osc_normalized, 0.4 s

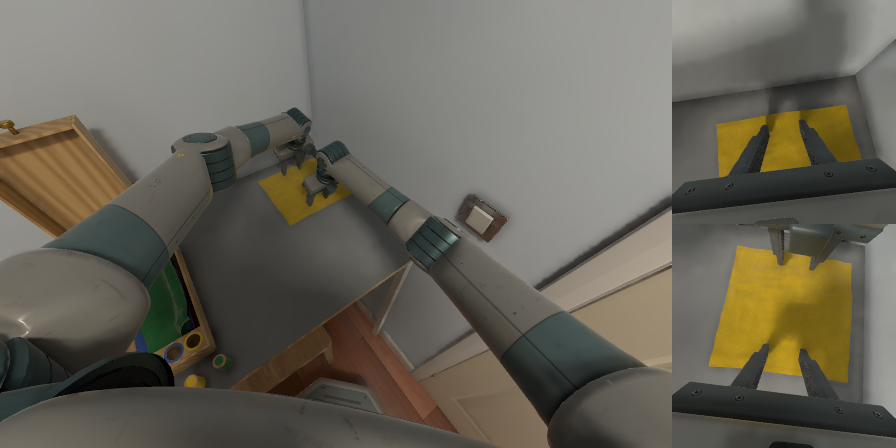R 730 187 24, 27 28 -92, 70 -71 -1, 56. L 866 320 26, 28 27 -92, 71 -71 0, 56. Base. Head 10 52. Camera 132 15 675, 60 11 -79, 17 -98 0

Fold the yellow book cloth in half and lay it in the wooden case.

[0.000, 0.000, 0.000, 0.000, 0.000, 0.000, 0.13, -0.007, -0.003, 0.000, 0.000, 0.000, 0.000, 0.13, 0.000, 0.000, 0.000, 0.000, 0.000]
